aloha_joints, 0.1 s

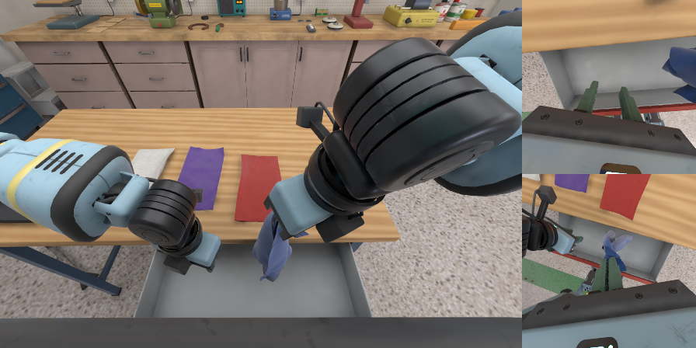R joints 119 29 -74 136 95 -88 81, 312 -43 1081, 15 24 -96, 48 -87 -14, 3. L joints 118 36 -112 136 81 -73 82, 315 131 901, -1 -1 -100, -30 -95 1, 39. Torso joints 444. Base. Head 0 49. Camera 170 0 1355, 66 0 -75, 0 -100 0
[2.067, 0.634, -1.954, 2.366, 1.406, -1.278, 1.433, 0.35, 2.078, 0.503, -1.294, 2.373, 1.663, -1.544, 1.406, 0.02, 0.444, 0.000, 0.000, 0.000, -0.001, 0.849]

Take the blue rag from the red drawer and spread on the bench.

[2.067, 0.634, -1.954, 2.366, 1.406, -1.278, 1.433, 0.35, 2.078, 0.503, -1.293, 2.373, 1.663, -1.544, 1.406, 0.05, 0.444, 0.000, 0.000, 0.000, -0.001, 0.849]
